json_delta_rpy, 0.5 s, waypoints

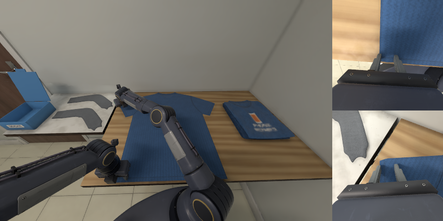R 783 28 18, 61 14 -78, 22 -98 0, 38. L 272 92 14, 0 0 -100, -35 -94 0, 36. Base. Head -22 42. Camera 49 -31 560, 68 -28 -68, -38 -93 0

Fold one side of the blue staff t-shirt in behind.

{"right": {"position": {"x": 1.9, "y": -5.9, "z": -2.9}, "rotation": {"roll": -0.2, "pitch": 0.5, "yaw": 0.0}, "grip": 0.22}, "left": {"position": {"x": -1.7, "y": -5.2, "z": -2.4}, "rotation": {"roll": 0.2, "pitch": 0.0, "yaw": -0.2}, "grip": 0.24}}
